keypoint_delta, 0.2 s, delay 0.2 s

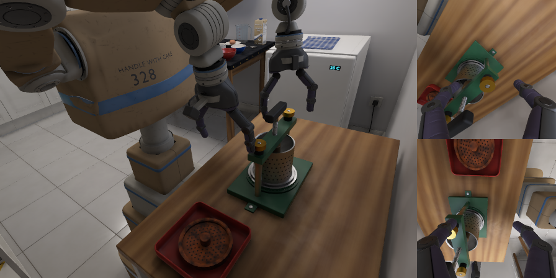R 9 291 442, 11 99 13, -79 1 61, 105, tips 0 -63 145, 0 58 146. L 175 288 548, 3 99 -17, 99 0 16, 100, tips 0 59 146, 0 -58 147. Base. Camera 459, -5 54 84, 100 9 0

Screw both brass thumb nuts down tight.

R536500522493501507504499494t500508502i500500500 L502500503504500501495500499i500500500 B500500500
